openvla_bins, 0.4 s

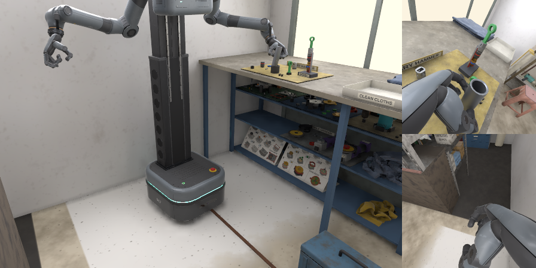R -605 -307 1324, 61 79 11, -75 61 -23, 22, tips 17 19 107, 26 73 109, 6 44 75, -13 40 66. L 435 -440 1734, -33 83 -45, -93 -36 2, 16, tips 17 -24 108, 26 -67 110, 6 -45 63, -14 -43 56. Base. Camera 1242, -2 -92 -40

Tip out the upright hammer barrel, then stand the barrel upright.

128 128 128 128 128 128 60 128 128 128 128 128 128 128 128 128 128 128 128 131 129 128 128 128 128 1 128 128 128 128 128 128 128 128 128 128 128 128 128 128 128
